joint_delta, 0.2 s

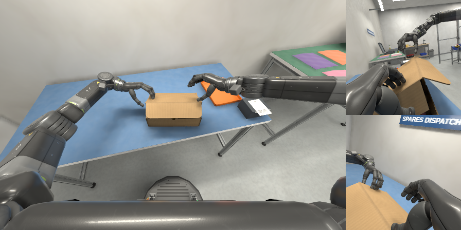R joints 114 56 -129 113 21 3 97, 482 -102 1029, 10 58 -81, 75 49 44, 62, tips 15 9 124, 21 86 125, 4 86 125, -12 86 122, -27 88 109. L joints 63 34 -61 54 -41 83 118, 505 135 947, -40 -58 -71, -30 81 -50, 56, tips 15 -11 124, 21 -82 125, 4 -83 126, -12 -83 121, -28 -85 110. Torso joints 308. Base. Head 0 52. Camera 82 0 1390, 60 0 -80, 0 -100 0

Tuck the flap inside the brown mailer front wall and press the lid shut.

R486481546576505320516501t500500500i500500500m500500500r500500500l500500500 L500500499500499501500498t500499500i501500500m500504499r500500500 B500500500
